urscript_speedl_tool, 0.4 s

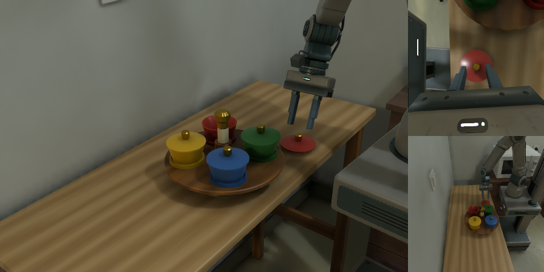R 216 509 975, -23 92 -31, -81 0 59, 40. Camera 574, -2 48 88, 100 5 0

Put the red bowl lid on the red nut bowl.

speedl(in_tool([-0.010, 0.000, 0.058, 0.00, 0.00, 0.00]), a=5)
rq_move(163)
